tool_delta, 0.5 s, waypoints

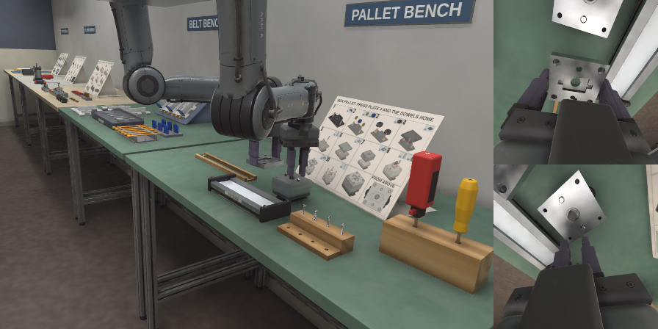R 146 311 984, 0 100 0, 99 0 17, 22. L 67 316 1110, 0 100 0, -76 0 -65, 80. Base. Camera 408, 1 29 96, 100 -4 0

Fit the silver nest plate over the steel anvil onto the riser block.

R384514502500499538500 L599496477500501508490 B500500500
